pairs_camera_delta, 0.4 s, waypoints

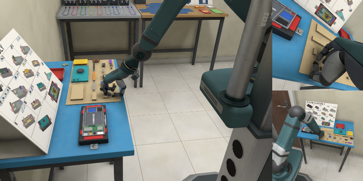R -96 25 981, -2 85 53, -98 -12 15, 6, tips 18 32 106, 18 62 108, 7 44 74. Base. Camera 542, 3 -85 -53

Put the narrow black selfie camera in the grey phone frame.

position x=+0 y=+0 z=+0 rotation rx=-0.1 ry=-0.1 rz=+0.0 grip=-6 thumb thumb_x=+0 thumb_y=+4 thumb_z=+0 index index_x=+0 index_y=-7 index_z=+0 middle middle_x=+0 middle_y=+0 middle_z=+0 | base forward=+0 left=+0 turn_left=+0.0
